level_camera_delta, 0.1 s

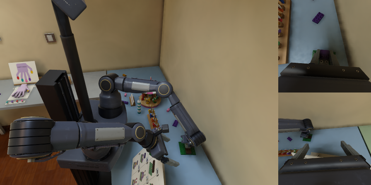R 131 649 432, 70 71 12, 17 0 -99, 110. L 306 940 708, 2 82 57, 100 0 -3, 31. Base. Camera 987, -1 61 79, 100 1 0

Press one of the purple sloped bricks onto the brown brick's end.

R500500500 L499508501500500500470 B500500500
